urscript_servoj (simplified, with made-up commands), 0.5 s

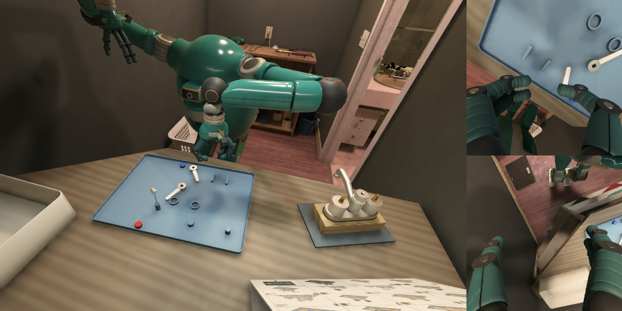R joints 114 89 -46 126 133 -111 -14, 291 -241 310, 0 1 -100, 0 100 1, 126, tips 0 -75 146, 12 74 147, -12 74 147. L joints 82 90 -57 134 -82 87 32, 352 267 91, 1 0 -100, 83 -56 0, 37, tips 0 28 129, 12 -26 131, -12 -26 130. Torso joints 446. Base. Camera 783 593 545, -67 -39 -63, -55 83 7
right: servoj([1.9861, 1.5460, -0.8044, 2.1928, 2.3198, -1.9354, -0.2441])
right: rq_move(0)
right: set_thumb([0.000, -0.075, 0.146])
right: set_index([0.012, 0.074, 0.147])
right: set_middle([-0.012, 0.074, 0.147])
left: servoj([1.4315, 1.5653, -0.9994, 2.3417, -1.4310, 1.5136, 0.5500])
left: rq_move(180)
left: set_thumb([0.000, 0.028, 0.129])
left: set_index([0.012, -0.026, 0.131])
left: set_middle([-0.012, -0.026, 0.130])
set_torso([0.446])
set_base([0.000, 0.000, 0.0000])

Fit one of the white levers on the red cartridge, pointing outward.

right: servoj([1.9841, 1.5453, -0.8054, 2.1937, 2.3193, -1.9333, -0.2439])
left: servoj([1.4793, 1.2324, -1.0751, 2.2799, -1.5680, 1.5723, 0.7713])
left: set_middle([-0.012, -0.027, 0.130])
